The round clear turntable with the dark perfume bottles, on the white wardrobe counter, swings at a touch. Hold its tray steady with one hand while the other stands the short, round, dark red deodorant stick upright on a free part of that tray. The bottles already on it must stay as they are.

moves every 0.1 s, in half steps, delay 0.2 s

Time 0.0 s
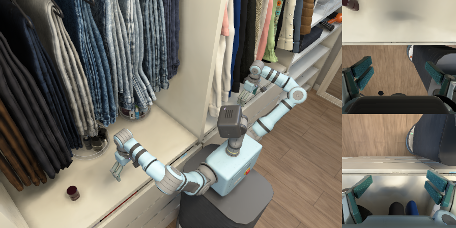C548 R615788536500600500428500431120e663747503 L458782414500600500572500569120e503737376

hold
R500496500 L500496500
R500488500e500488500 L500488500e500488500
R500476500e502476501 L500476500e500474500
R500462500e502462501 L500462500e499462497
R500454500e498454499 L500454500e500456500
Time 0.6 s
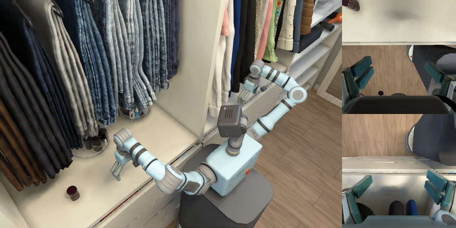C548 R615785536500600500428500431120e662744502 L458779414500600500572500569120e503735377

R500446500e495448493 L500446500e502452505
R500448500e496450496 L500448500e502454505
R500456500e501458498 L500456500e502458501
R500462500e504462502 L500462500e499460497
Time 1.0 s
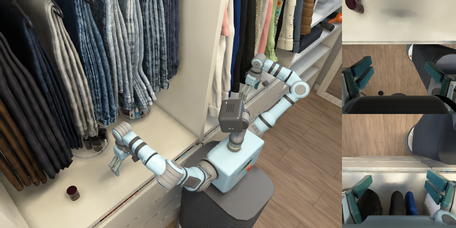C548 R615775536500600500428500431120e662734501 L458769414500600500572500569120e503726377

R500460500e502460501 L500460500e499458497
R500458500e500458500 L500458500e500458500
R500458500e500458500 L500458500e500458500
R500458500e502460501 L501460498e500458500
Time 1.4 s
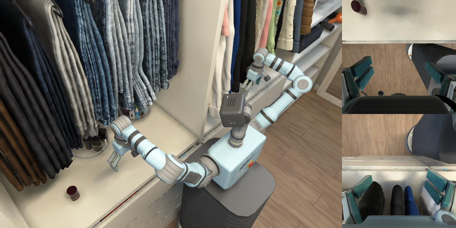C548 R615766536500600500428500431120e662725501 L457760414500600500572500569120e503717377

R500458500e502458501 L501458498e501458498
R500456500e502458501 L500456500e500456500
R500458500e502456501 L500456500e500456500
R500456500e502456501 L500456500e500456500
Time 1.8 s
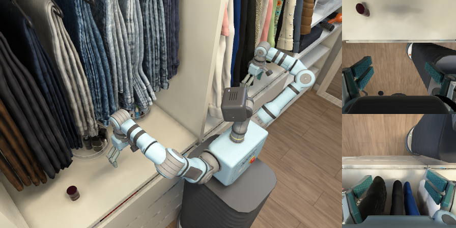C548 R615759536500600500428500431120e662719501 L458753414500600500572500569120e503710377

R500456500e502456501 L500456500e500456500
R500456500e502456501 L500456500e500456500
R500462500e503460504 L500462500e499458497
R500472500e507468508 L500472500e497464492
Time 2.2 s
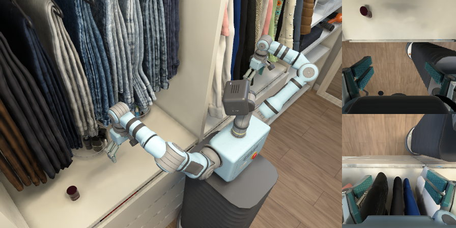C548 R615748536500600500428500431120e662707502 L457743414500600500572500569120e503699377

R500484500e506482505 L500484500e498478495
hold
hold
hold
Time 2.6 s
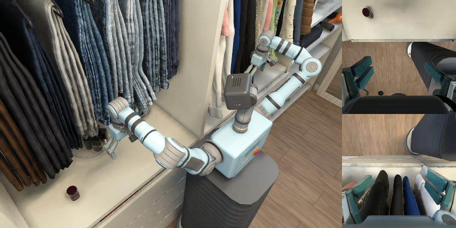C548 R615745536500600500428500431120e663703503 L457739414500600500572500569120e502694376

hold
R501498498
L495506497500498500460
L482518491499492502460
L463540484497486505460
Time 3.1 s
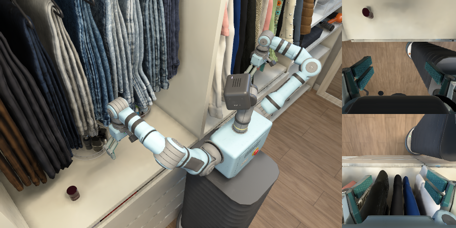C548 R615745536500600500428500431120e663703502 L457739414500600500572500569120e502695376

L445566477496480507460
L436584472498478508460
L432592470497476510475
L437594473499476511500
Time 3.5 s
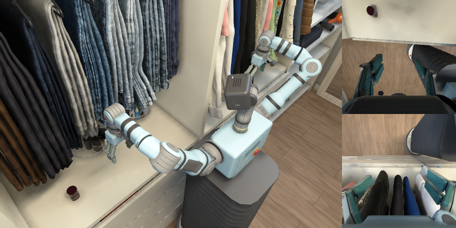C548 R616745536500600500428500431120e663703503 L451747411497600499566503575069e497699374

L442594478500476513500
L446596482503478517500
L448598487504478518500
L447600494508478520500
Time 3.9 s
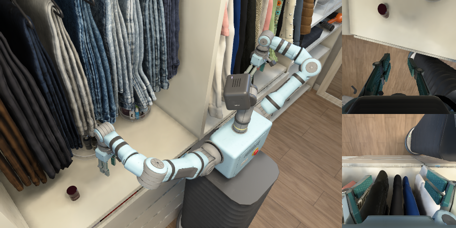C548 R615745535500600500428500431120e663703503 L436769405491600498550506586044e486718365

L446600500510478521500
L445600515514476525500
L445596530517472529500
L443586547522470531500e487658507
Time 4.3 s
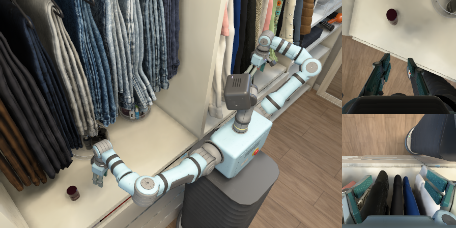C548 R615745536500600500428500431120e663703503 L426790404479598502535506593044e480740360

L445576562528468534500e492682530
L443568583534464535500e495670554
L444560589535462533500
L450546596537460534500
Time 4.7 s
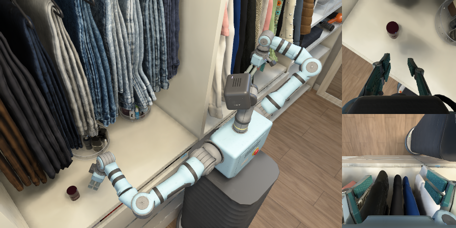C548 R615745535500600500428500431120e663703502 L414808414458590512514494599044e478772366

L457542604538458532500
L468534609538460530500
L480524611538462528500
L495514605532466525500
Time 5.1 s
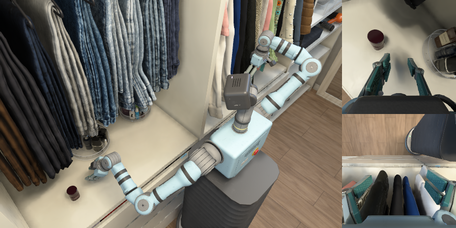C548 R615745535500600500428500431120e663703502 L404818434437575518490470595044e481797386

L504506591526474520500
L508500569520482514500
L506498546513490511500
L504496527508494506500
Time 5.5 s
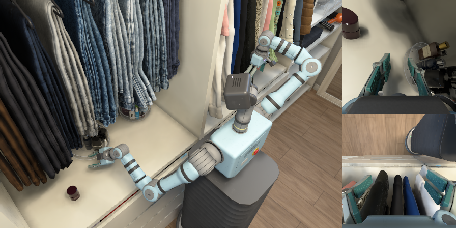C548 R615745536500600500428500431120e663703502 L403821453423561517477449583044e488808406

hold
hold
hold
hold
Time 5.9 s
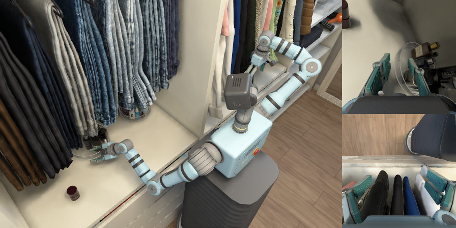C548 R615745536500600500428500431120e663703503 L404820458420558516476444579044e490809410

L493508501
L485516504
L475526505
L471530508499500502500
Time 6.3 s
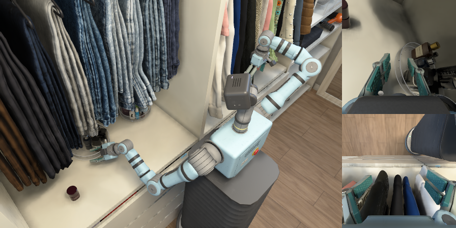C548 R615745536500600500428500431120e663703503 L403821458420558516476444579044e490809410

L476532513
L483532516
L492528516
L496524513
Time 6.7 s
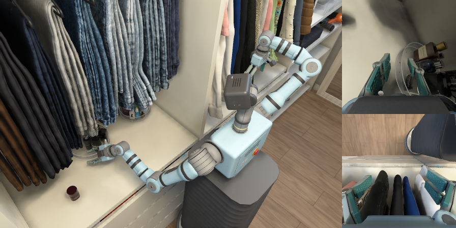C548 R615745536500600500428500431120e663703503 L397828460420557516476444579044e489808415

L498516513
L498510508
L498506504
hold
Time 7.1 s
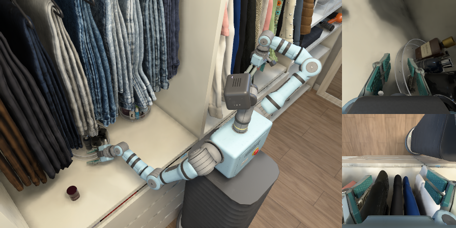C548 R615745536500600500428500431120e663703503 L396832463420557516476444579044e490808418

hold
hold
L501500498500502500460
L500500500500502500460
L500498500500500500460
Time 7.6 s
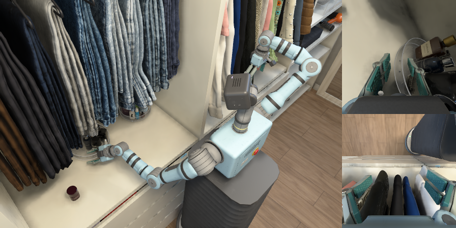C548 R615745536500600500428500431120e663703503 L396833464420557516476444579044e490808418

L500498500500500500468
hold
hold
hold
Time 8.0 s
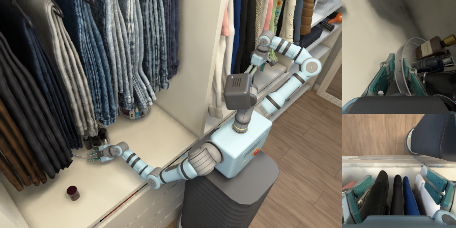C548 R615745536500600500428500431120e663703503 L396833464420558516477445580020e489807418

hold
R510490516503498499460 L510498498506498501500
R521480535507496499460 L519498498508496502500
R538468559510492498460 L530498497508492502500
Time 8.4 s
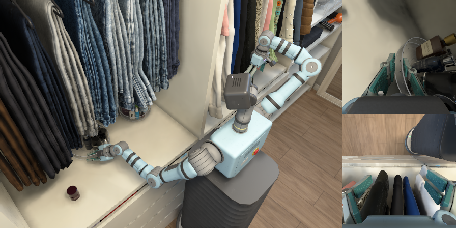C548 R615745536500600500428500431120e663703503 L396833464420559515476447581019e489807418

R553462578514488498460 L539496497506492501500
R562462587514488498460 L547496495505490503500
R566466587517488497460 L553496497507488504500
R571472587516490495460 L554496496507488504500
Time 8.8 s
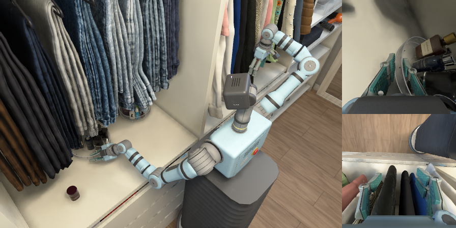C548 R621739547500600505432504427080e662704506 L401833463420559511471447580019e493810419

R575482587516490495460 L553496497507488504500
R580494587512492495460 L554496496507488504500
R580508582510494494478 L555496494505488503500
R577528579504498493500 L555496492505490503500
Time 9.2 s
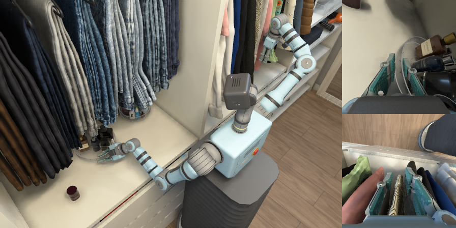C548 R637733567500599515439511422016e660707513 L413833462419559502463446576019e502816420

R575546573499502493500 L554496491504490504500
R568568561495506493500 L553496488506492505500
R561582548489510495500 L551496488506492505500
R552594535486512497500 L553496484504494504500
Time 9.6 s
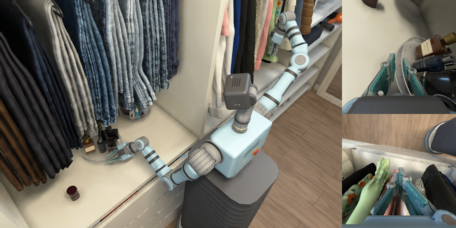C548 R652740583502599514440512421000e657712523 L424833460420559496457447573019e511819422

R546600525483512498500 L553496479
R538606514484512501500 L550496476
R532610503482512504500 L548496471
R525612495482512509500 L545496469506502505500
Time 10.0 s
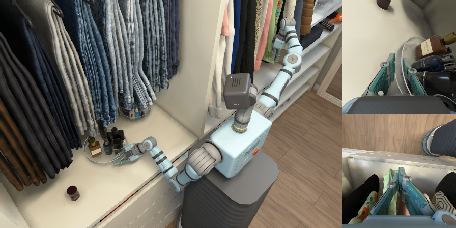C548 R660757589503600504435504425000e655719530 L433833458420559493454447571019e518822421

R520610487485510513500 L540496464506504505500
R513610482487510518500 L538496461504508504500
R504610478487508521500 L537496458504510504500
R497608474488506523500 L535498457504512504500
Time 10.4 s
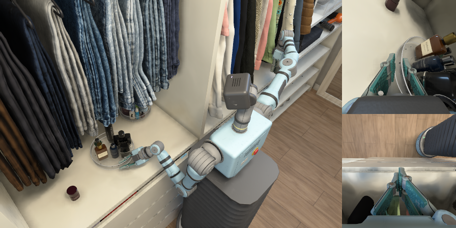C548 R665783588494599490429489431000e657735536 L443833451419559496457446572019e528825412

R488608470490506524500 L533498456504516504500
R480602468489506526500 L530498459504522504500
R466600465490504529500e510564494 L529498461504526504500
R457594461491502531500e507546495 L526496466504526504500
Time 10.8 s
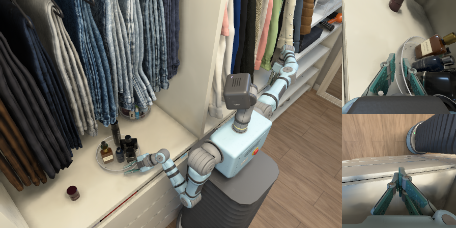C548 R664805583477596481429470436000e661750535 L450832443420559505465446576019e530825395

R451586455491502531500e510540489 L521498472503526504500
R442580451490504533500 L516498481504528504500
R432572448487502534500 L515498487505528503500
R426558447486500533500 L515498492505528503500
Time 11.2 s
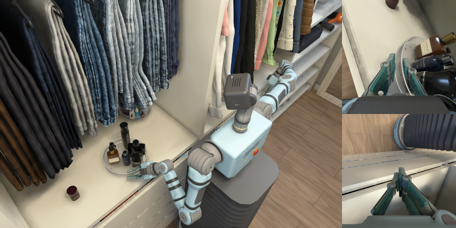C548 R654825574457586475436451441000e663760533 L455832436422559520479446582018e525817372

R416548444484498532500 L515498496504528504500
R410536439482498531500 L513498500504528504500
R411524437481498529500 L512498504505528503500
R411512431479496528500 L513498506505528503500
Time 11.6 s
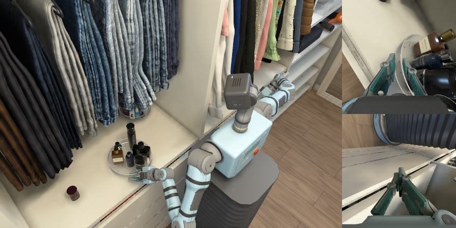C548 R638837563438571466450431447000e665772528 L458832435427559534495446584019e517804357

R411504428479496528500 L513498509505528503500
R413498428479496525500 L515498514504528504500
R414494426477496524500 L517498520504530504500
R424492428480498521500 L517498520504528504500
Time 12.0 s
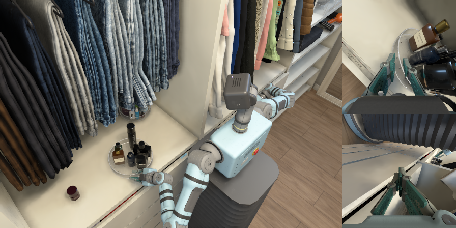C548 R619840549428553456465417457000e666779523 L460832436435560547509445583020e507790350

R436490436482500518500 L515500519505524503500
R449490445486500515500 L513500515505518503500
R462492459490500511500 L509500513504512502500
R480496477495500506500
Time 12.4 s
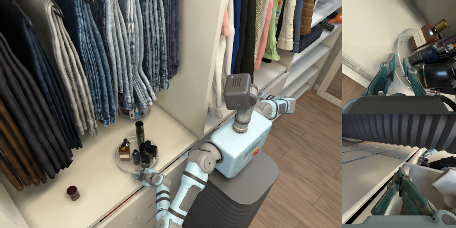C548 R604839535422536449478408469000e667784518 L463832439443559557524445580019e502783349

R493498492 L504500506506504501500
L502500505
hold
R501498498 L502500505506504501500
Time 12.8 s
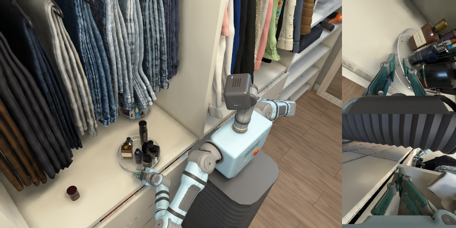C548 R600838531421532448481406472000e667786517 L463832440445560558526446580019e502783349

R493498492497500501500 L502500510506508501500
R483498480496500504500 L502500514506514501500
R470498467492502507500 L502500519505520503500
R458496454488504510500 L503500521504526502500
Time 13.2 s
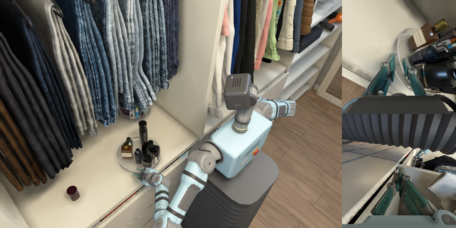C548 R599838530421531447482406473000e667786516 L464832441446560560528446579019e500781349

R454494448488504510500 L503500526504532500500
R451494446490506511500 L504500531506536501500
R454496450490506511500 L505502530506532501500
R454496450490508511500 L505502525504528500500
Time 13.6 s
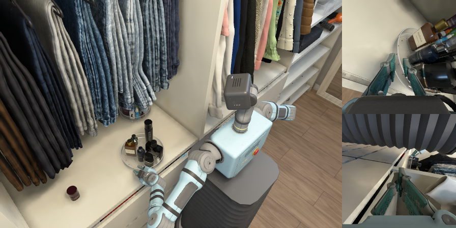C548 R591837522418522447487403479000e667790512 L464832444456560567540446574019e494775350

R452498449491510509500 L506502523504522500500
R449498450492512507500 L505502521506518501500
R447496453492512507500 L505502521507514499500
R446494455494514508500 L508502520505514498500
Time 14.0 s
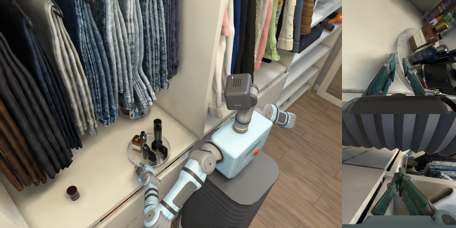C548 R581836511414513451493401486000e666797503 L465832449470560574554446565018e492775352

R445494457494516508500 L516502526505514498500
R445492459494518508500 L524502532506516496500
R443488462492518507500 L538502539506514496500
R441486466493518505500 L553502547506512496500
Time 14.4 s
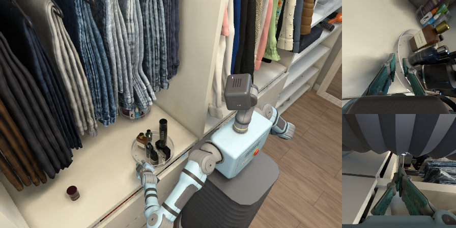C548 R570835501409506460498400491000e663805490 L467832453477560577560447559018e495782353

R439482470495520506500 L562502551
R439476474495522506500 L564502550
R443472480494522508500 L565502548510502494500
R445468484494522508500 L566502547508500493500
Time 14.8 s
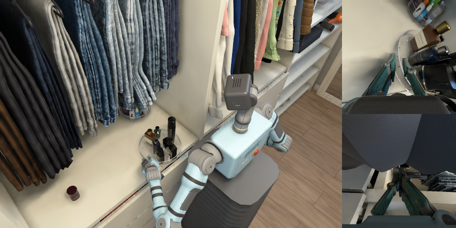C548 R558833494404499473502400496000e656812473 L476832460482560578565448556017e505799359

R456470489495518506500 L558502540508498493500
R464474496496514504500 L551502537505498494500
R476482499496508503500 L539502529505498494500
R485488499497506501500 L529502523
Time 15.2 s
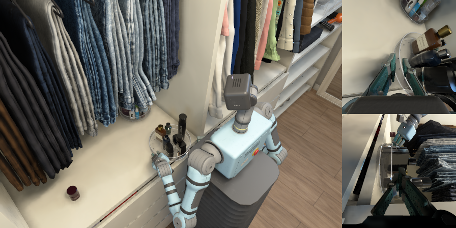C548 R546826490401493489507400500000e644815454 L489832469480559578563447557017e528818375

R493494501 L515502514
hold
L504502506
hold
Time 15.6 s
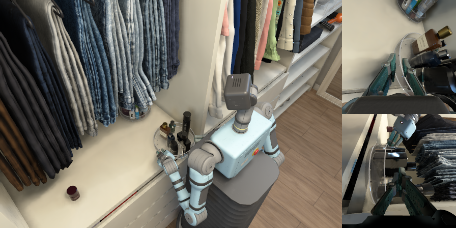C548 R543824489401492493508400501000e641814451 L493832471479559578563447557016e535821380

R502500501497498501500
R504502500487490500500
R508502497473482496500
R513502500460474491500
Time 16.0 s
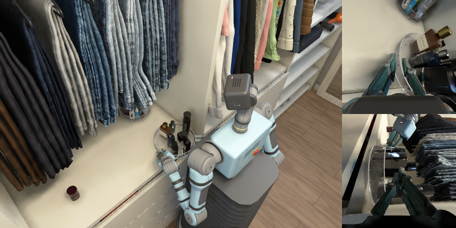C548 R543824489401491492508400502000e642815453 L493832471479559578563447557016e535821380

R517502502450468488500
R518502504445466484500 L504502506
R517502506445468481500
R514502507443472476500
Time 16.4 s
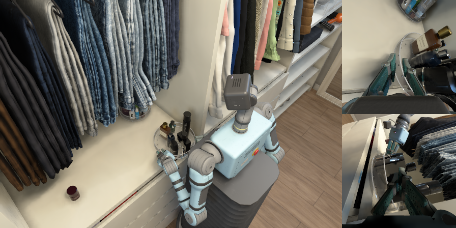C548 R546824489403493475498405533000e645817465 L493832471479559578562447557016e535821380

R510502507442478473500
R504500506440482472500
R496502503437486473500
R489502499436490472500
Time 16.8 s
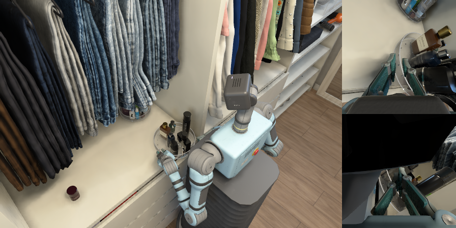C548 R549824490409496460475428565000e646818475 L493832471480559578562447557016e535821380

R484500496437492473500
R483500494441494475500
R483500494446496478500
R485500495457496483500
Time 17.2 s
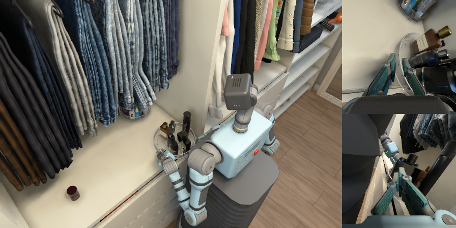C548 R547824490411494455460464584000e642820476 L493832471480559578562447557016e535821380

R488500496469498487500
R494500499483498494500
hold
hold
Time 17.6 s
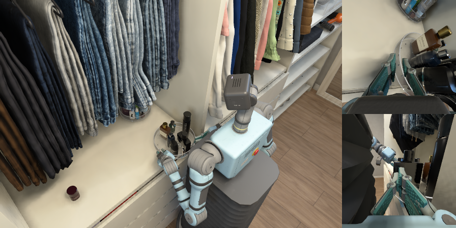C548 R543824488411491456455499590000e638821473 L493832471480559578562447557016e535821380

hold
hold
R499500502501500498500
R496502500
R494504499502500496500
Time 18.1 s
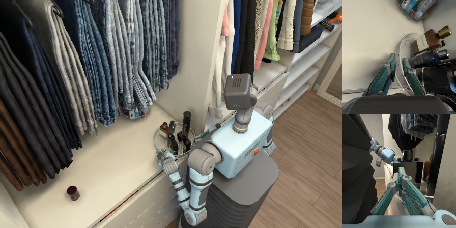C548 R543824488411491455455500589000e637821473 L493832471479559578562447557016e535821380

R496506500502500496500
R499508502502500496500
R500508500502500496500
R500506500502500496500
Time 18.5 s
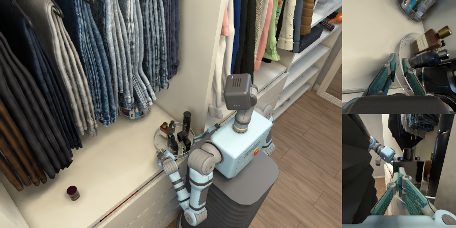C548 R542825488411493455455500589000e636822473 L493832471479559578562447557016e535821380

R500506500
R501506503501500498500
hold
R501500503 L499500502500500500500
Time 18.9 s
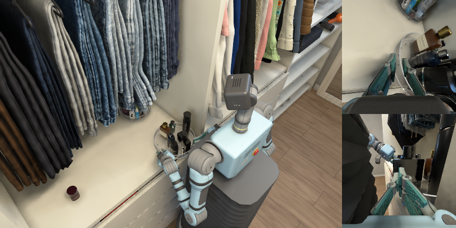C548 R542827488411495455455500589000e636822473 L493832471479559578562447557016e535821380

L499500502
hold
hold
hold
